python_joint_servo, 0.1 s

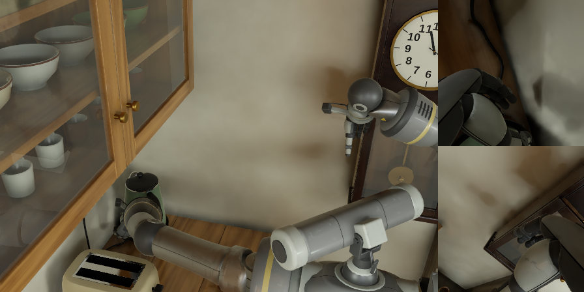R joints 140 11 -67 89 -86 113 -100, 428 53 588, 0 0 -100, 100 0 0, 81, tips 13 -10 103, 18 89 104, 3 90 105, -11 90 102, -24 88 86. L joints 84 77 -102 55 62 -42 -157, 515 786 102, 72 60 -34, 55 -19 82, 40, tips 12 -13 104, 18 -65 105, 3 -66 105, -11 -66 102, -23 -68 92. Torso joints 255. Camera -676 90 1177, 84 23 -49, 27 -96 1
right.servo_j([2.452, 0.190, -1.173, 1.555, -1.505, 1.980, -1.752])
right.gripper.move(0.081)
right.move_thumb(0.013, -0.010, 0.103)
right.move_index(0.018, 0.089, 0.104)
right.move_middle(0.003, 0.090, 0.105)
right.move_ring(-0.011, 0.090, 0.102)
right.move_little(-0.024, 0.088, 0.086)
left.servo_j([1.468, 1.336, -1.788, 0.967, 1.076, -0.736, -2.734])
left.gripper.move(0.040)
left.move_thumb(0.012, -0.013, 0.104)
left.move_index(0.018, -0.065, 0.105)
left.move_middle(0.003, -0.066, 0.105)
left.move_ring(-0.011, -0.066, 0.102)
left.move_little(-0.023, -0.068, 0.092)
torso.move(0.255)

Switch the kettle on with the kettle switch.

left.servo_j([1.438, 1.326, -1.794, 0.966, 1.064, -0.714, -2.696])
left.move_index(0.018, -0.065, 0.106)
left.move_middle(0.003, -0.066, 0.106)
left.move_little(-0.023, -0.067, 0.092)
